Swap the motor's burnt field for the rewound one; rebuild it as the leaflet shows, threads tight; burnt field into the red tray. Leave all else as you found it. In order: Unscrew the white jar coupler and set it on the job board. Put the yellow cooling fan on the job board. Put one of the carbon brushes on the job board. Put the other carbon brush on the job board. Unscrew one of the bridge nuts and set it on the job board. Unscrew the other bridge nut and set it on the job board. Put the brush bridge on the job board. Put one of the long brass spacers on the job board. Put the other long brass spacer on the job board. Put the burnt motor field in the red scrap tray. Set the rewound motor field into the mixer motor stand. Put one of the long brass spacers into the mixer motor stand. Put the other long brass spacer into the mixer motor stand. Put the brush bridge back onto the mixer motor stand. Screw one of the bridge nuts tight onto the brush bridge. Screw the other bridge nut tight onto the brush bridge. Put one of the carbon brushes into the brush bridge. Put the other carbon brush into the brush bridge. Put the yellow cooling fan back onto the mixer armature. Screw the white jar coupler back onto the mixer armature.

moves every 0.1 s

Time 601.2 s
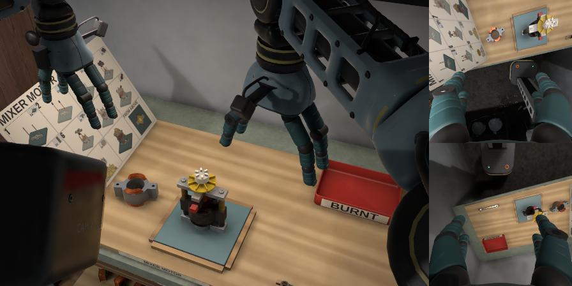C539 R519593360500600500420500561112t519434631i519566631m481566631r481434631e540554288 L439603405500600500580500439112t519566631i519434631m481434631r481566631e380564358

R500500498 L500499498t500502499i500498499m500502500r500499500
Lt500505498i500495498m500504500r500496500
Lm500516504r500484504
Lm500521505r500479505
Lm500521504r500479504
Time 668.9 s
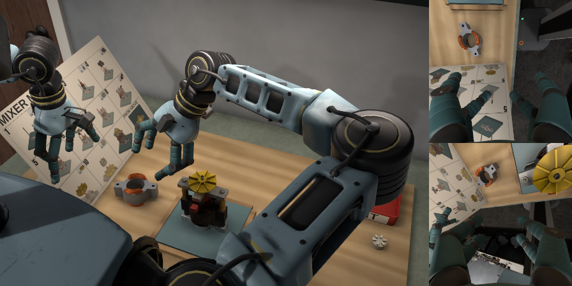C539 R472637404454589496570534437056t519464631i519536631m481536631r481464631e546586347 L422643416501600499460500408112t519564632i519429629m481476631r481524631e347592401

R554508504511473462500e491497509
R544502506508479468500e492498508
R533498506505485475500e493499507
R521497504503490483500
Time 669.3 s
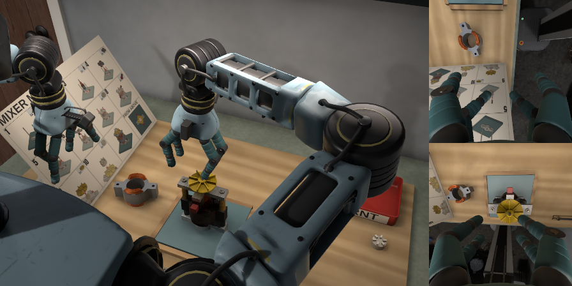C539 R489639406492600499592507462056t519464631i519536631m481536631r481464631e544585349 L422643416501600499460500408112t519564632i519429629m481476631r481524631e347592401

R512498502
hold
R502499499
hold
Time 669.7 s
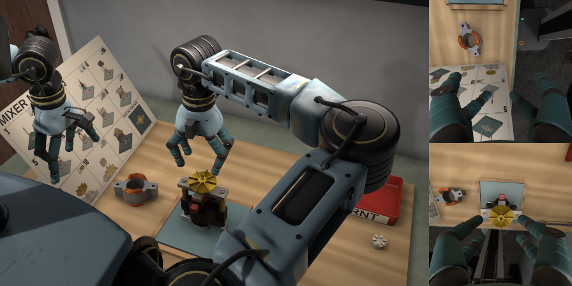C539 R492639407500600500594500467056t519464631i519536631m481536631r481464631e543585350 L422643416501600499460500408112t519564632i519429629m481476631r481524631e347592401

hold
hold
hold
R501500498
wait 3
R500509498
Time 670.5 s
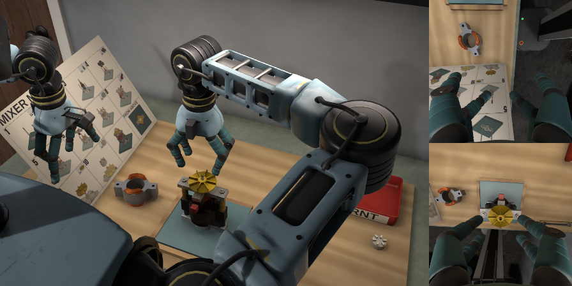C539 R492639407500600500594500467056t519464631i519536631m481536631r481464631e543585350 L422643416501600499460500408112t519564632i519429629m481476631r481524631e347592401

R500519498
R500526497501501500500
R501527498
R501524498
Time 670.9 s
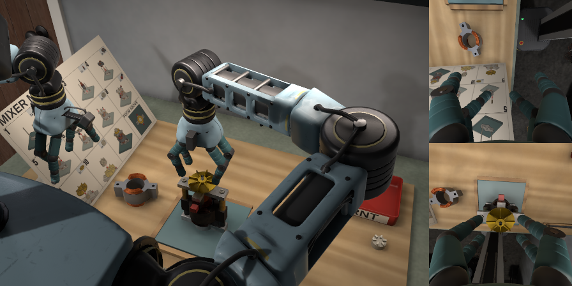C539 R492645406500600500594500466056t519464631i519536631m481536631r481464631e544588350 L422643416501600499460500408112t519564632i519429629m481476631r481524631e347592401

R500518498
R500511498
hold
hold
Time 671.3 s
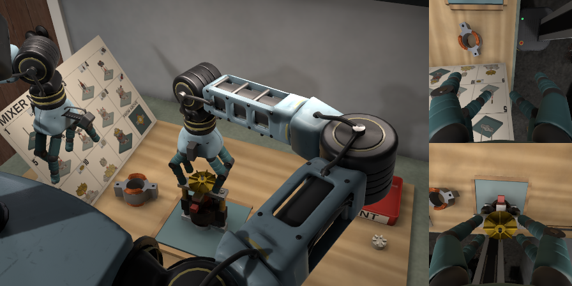C539 R492651406500600500594500466056t519464631i519536631m481536631r481464631e544590350 L422643416501600499460500408112t519564632i519429629m481476631r481524631e347592401

hold
hold
Rt500505500i500495500m500495500r500505500
hold
Rt500505500i500495500m500495500r500505500
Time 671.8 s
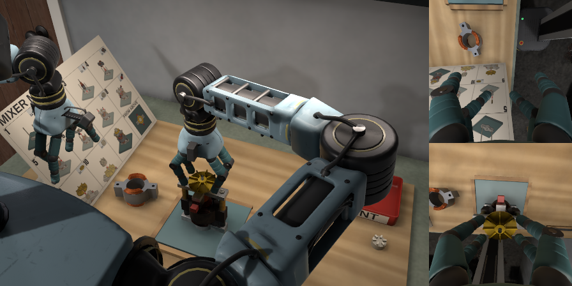C539 R492651406500600500594500466048t519468631i519532631m481532631r481468631e544590350 L422643416501600499460500408112t519564632i519429629m481476631r481524631e347592401

Rt500505500i500495500m500495500r500505500
Rt500505500i500495500m500495500r500505500
Rt500505500i500495500m500495500r500505500
Rt500500501i500495500m500495500r500505500
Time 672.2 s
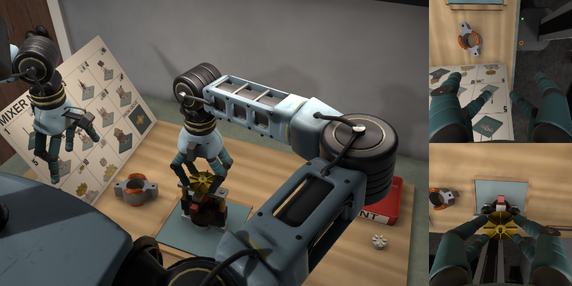C539 R492651406500600500594500466040t519472631i519529631m481529631r481471631e544590350 L422643416501600499460500408112t519564632i519429629m481476631r481524631e347592401

Rt500502499i500496499m500496499r500504499
Rt500506498i500492498m500491498r500509498
Rt500509498i500489497m500488497r500513497
R500499499
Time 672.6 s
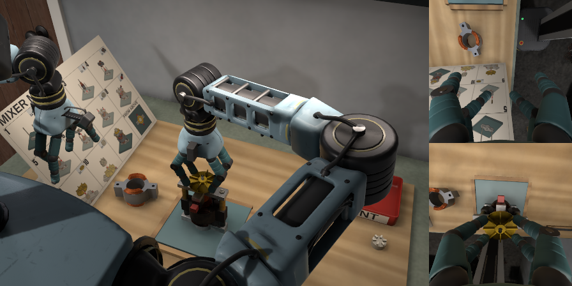C539 R492651406500600500594500466038t519473631i519527631m481527631r481472631e544590350 L422643416501600499460500408112t519564632i519429629m481476631r481524631e347592401

R500496499
R500491499
R500484499i500489497
R500478499
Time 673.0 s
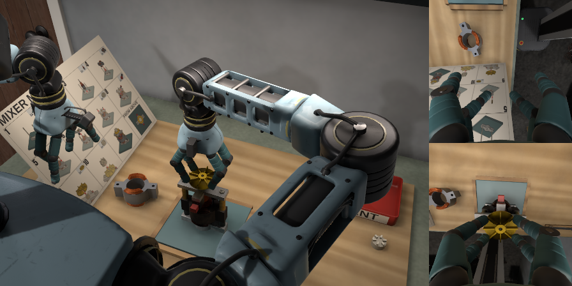C539 R492648406500600501594500466038t519473631i519527631m481527631r481472631e544589350 L422643416501600499460500408112t519564632i519429629m481476631r481524631e347592401

R500475499499500499500
R507475496499499499500
R520476491499497500500
R538482483499495500500
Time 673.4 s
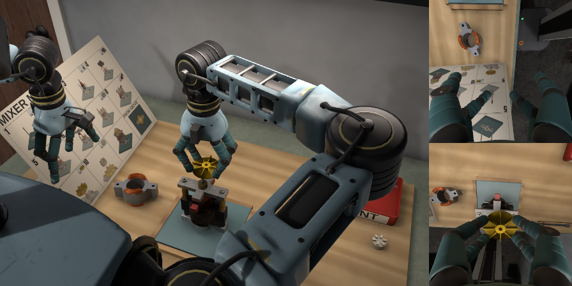C539 R494641406500600500594499467038t518473631i519527631m481527631r481472631e545586348 L422643416501600499460500408112t519564632i519429629m481476631r481524631e347592401

R555491476499493500500
R567500471499492500500e533505452
R572506469499492500500
R572514469499491500500
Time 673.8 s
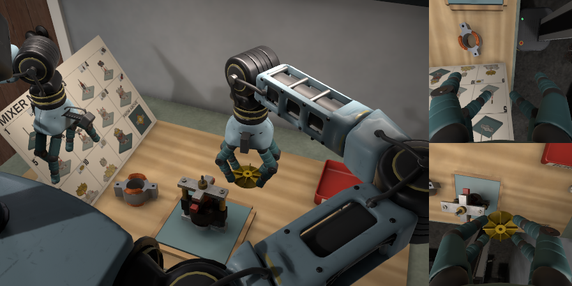C539 R515639397500600499597500475038t518473631i519527631m481527631r481472631e556587333 L422643416501600499460500408112t519564632i519429629m481476631r481524631e347592401

R570522470499492500500
R567532471498492500500
R564539472498492499500
R562544472499492499500
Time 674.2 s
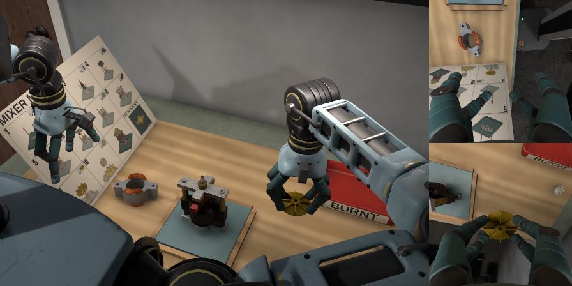C539 R540650387499600498599500486038t518473631i519527631m481527631r481472631e562593316 L422643416501600499460500408112t519564632i519429629m481476631r481524631e347592401

R561545473499492499500
R561546473499493499500
R560546473499493499500
R560546473499493500500
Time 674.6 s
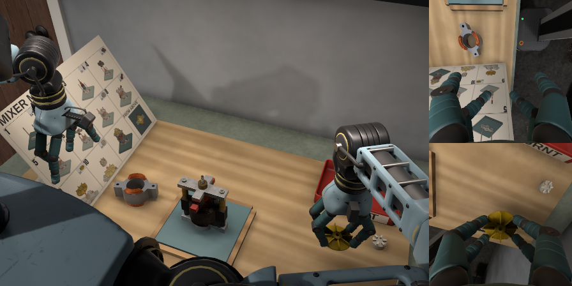C539 R560666378499600496600501494038t518473631i519527631m481527631r481472631e564599305 L422643416501600499460500408112t519564632i519429629m481476631r481524631e347592401

R560546474499492500500
R554545476500493499500e501506493
R542545481500495499500
R528539487500497499500
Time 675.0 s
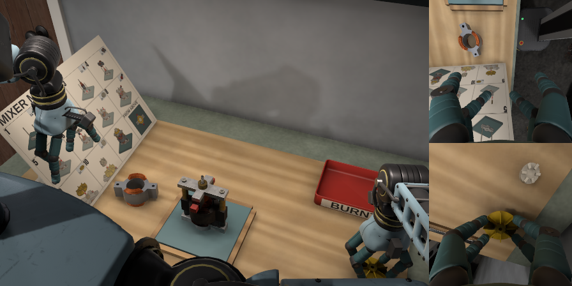C539 R576680371499600496600501501038t518473631i519527631m481527631r481472631e564602301 L423643416501600499460500408112t519564632i519429629m481476631r481524631e347592401

R514531493
R505520497
R500510499
hold
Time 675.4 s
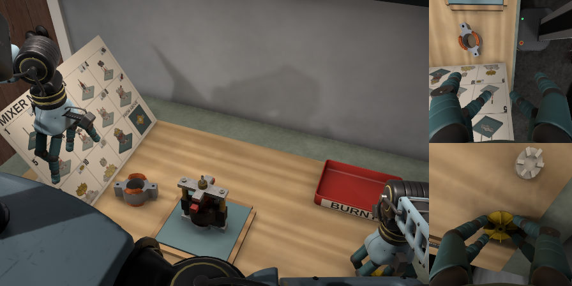C539 R580688369499600496600501502038t518473631i519527630m481527631r481472631e564603303 L422643416501600499460500408112t519564632i519429629m481476631r481524631e347592401

hold
hold
R499501500500499500500t500505499i500492499m500491498r500509498
Rt500502500i500497500m500497500r500503500
Rt500499500i500501500m500501500r500499500
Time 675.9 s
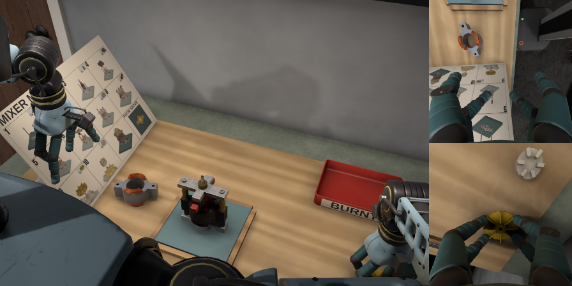C539 R580688369500600496600500503038t518473631i519527631m481528631r481472631e564603303 L422643416501600499460500408112t519564632i519429629m481476631r481524631e347592401

R499499499t500497500i500503500m500503500r500497500
R499487499t500495500i500505500m500505500r500495500
R499473499500501500500t500492500i500508500m500507500r500493500
R499462500t500494500i500506500m500505500r500495500
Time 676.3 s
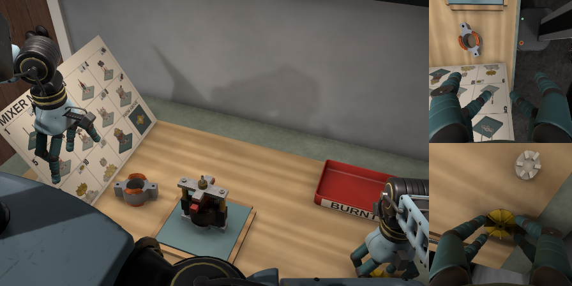C539 R580686369500600496600501503045t518469631i519531631m481531631r481469631e564603301 L423643416501600499460500408112t519564632i519429629m481476631r481524631e347592401

R499460499i500503500
R498471499r500499500
R499484499
hold
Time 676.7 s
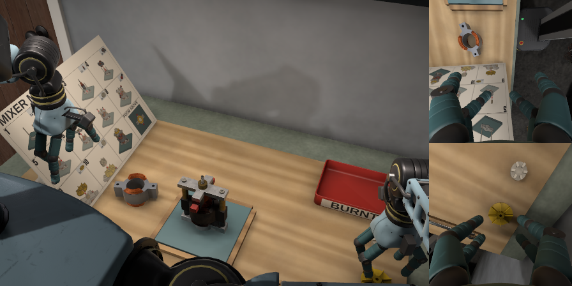C539 R580675369500600496600500502054t518465631i519535631m481535631r481465631e564601299 L422643416501600499460500408112t519564632i519429629m481476631r481524631e347592401

hold
hold
hold
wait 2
R498499500
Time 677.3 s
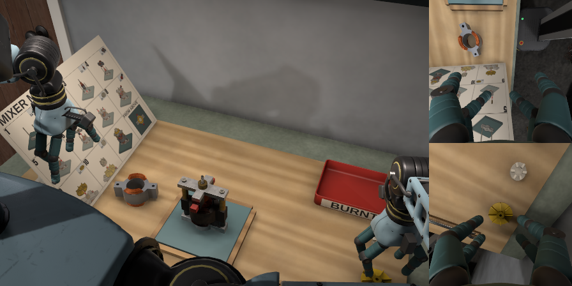C539 R580674369500600496600501502054t518465631i519535631m481535631r481465631e564601299 L422643416501600499460500408112t519564632i519429629m481476631r481524631e347592401

hold
hold
hold
R481491503500502500500t500506501i500494501m500494500r500506500
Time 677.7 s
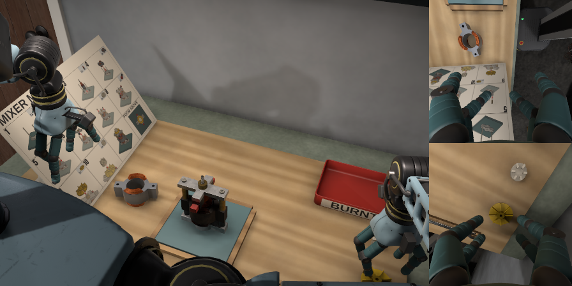C539 R580674370500600496600501502054t518465631i519535631m481535631r481465631e564601299 L422643416501600499460500408112t519564632i519429629m481476631r481524631e347592401

R463481507500504499500t500512501i500488501m500488500r500512500
R445471512500507499500t500512500i500488500m500488500r500512500
R435466514501509499500t500503499i500497499m500496499r500504499
R429463516501509500500t500506498i500491498m500491498r500509498e500491515
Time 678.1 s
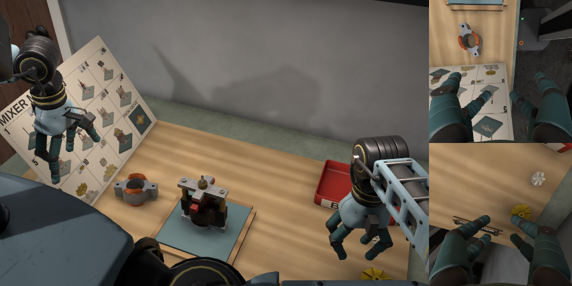C539 R562665374501600497600499494034t518475631i519525631m481525631r481475631e564600299 L422643416501600499460500408112t519564632i519429629m481476631r481524631e347592401

R427462515501510500500t500502499i500498499m500497499r500503499e499488523
R427461516501510501500t500506499i500493499m500493499r500507499
R427462515501510501500t500507499i500491498m500491498r500510498
R426464515501510501500t500500501i500500501m500500501r500500501 L499499499
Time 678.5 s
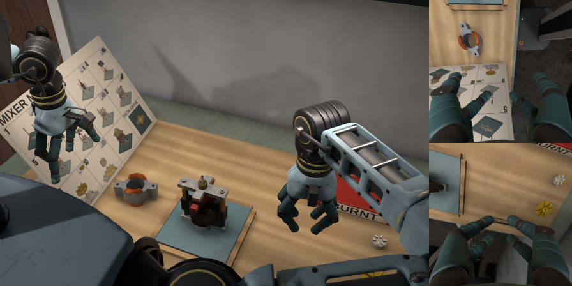C539 R538652380501600498599499483018t518482630i519517629m481517629r481484630e564596307 L422643416501600499460500408112t519564632i519429629m481476631r481524631e347592401

R424468516500510500500
R422476516500510500500e486482554
R420484517501510501500e479482559
R418492517501511501500e474484560
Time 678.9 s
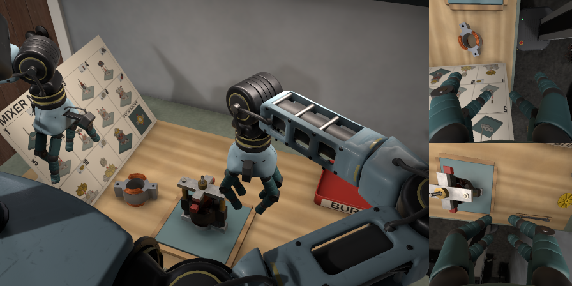C539 R512644386501600499596498472025t518479631i519521631m481520631r481480631e560590324 L422643416501600499460500408112t519564632i519429629m481476631r481524631e347591401

R419496517501511501500e469488560
R427498515501510501500e466491555
R439499512501508501500e469494544
R459500507e478496528
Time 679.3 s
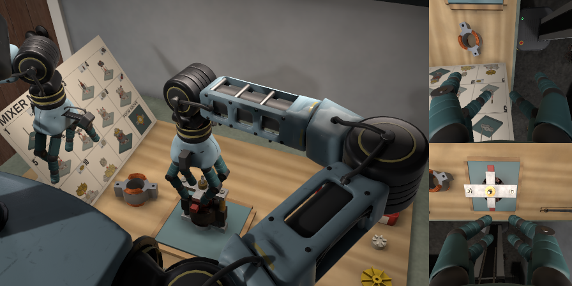C539 R489644392501600499592498461026t518479631i519521631m481520631r481479631e549586343 L422643416501600499460500408112t519564632i519429629m481476631r481524631e347591401

hold
R493500500501501501500
hold
hold
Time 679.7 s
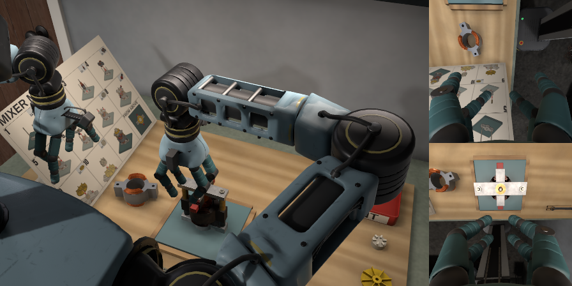C539 R486644392501600500592499460026t518479631i519521631m481520631r481479631e547586346 L422643416501600499460500408112t519564632i519429629m481476631r481524631e347592401

hold
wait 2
R501499499
hold
hold
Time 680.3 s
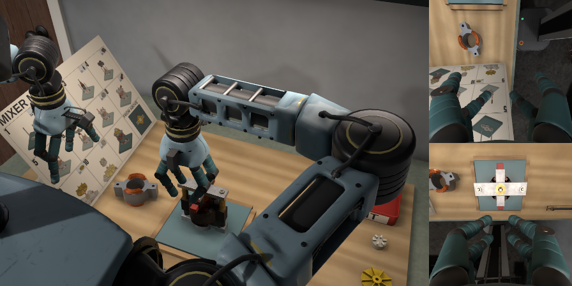C539 R486644392500600500592500460026t518479631i519521631m481520631r481479631e547586346 L422643416501600499460500408112t519564632i519429629m481476631r481524631e347592401

hold
R500514499
R500528499
R500539499
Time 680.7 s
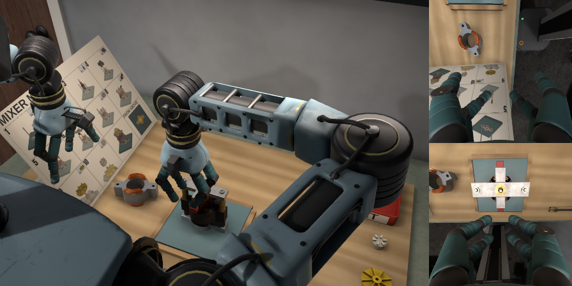C539 R486649392500600500592499460026t518479631i519521631m481520631r481479631e547587347 L422643416501600499460500408112t519564632i519429629m481476631r481524631e347592401

R501542498
R501535498
R500527498
R500515498
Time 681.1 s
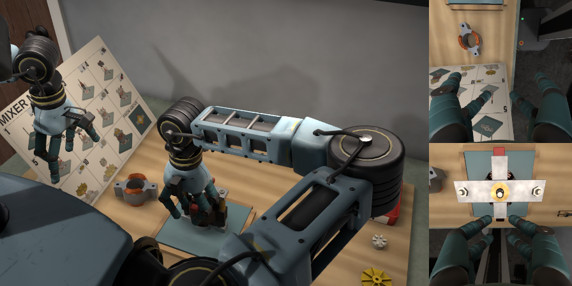C539 R486660392500600499592499460026t518479631i519521631m481520631r481479631e547593348 L422643416501600499460500408112t519564632i519429629m481476631r481524631e347592401

R500507499
hold
hold
hold
Rt500505500i500495500m500495500r500505500
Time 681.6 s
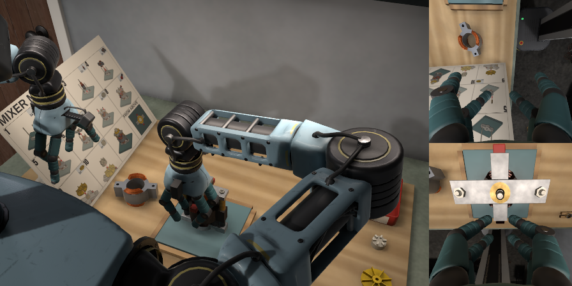C539 R486662392500600500592500460026t518479631i519521631m481520631r481479631e547594348 L422643416501600499460500408112t519564632i519429629m481476631r481524631e347592401

hold
Rt500505500i500495500m500495500r500505500
Rt500505500i500495500m500495500r500505500
Rt500505500i500495500m500495500r500505500
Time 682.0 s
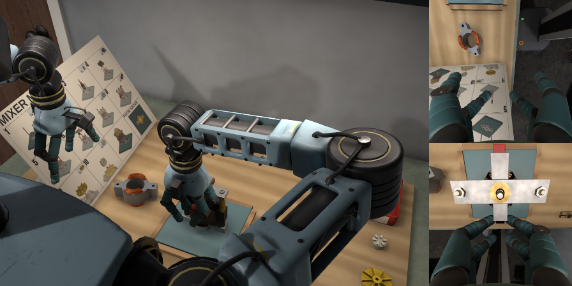C539 R486662392500600500592500460013t518486631i519515631m481514631r481486631e547594348 L422643416501600499460500408112t519564632i519429629m481476631r481524631e347592401

Rt500505500i500495500m500495500r500505500
Rt500500499i500500499m500495500r500505500
Rm500495500r500505500
Rm500495500r500505500
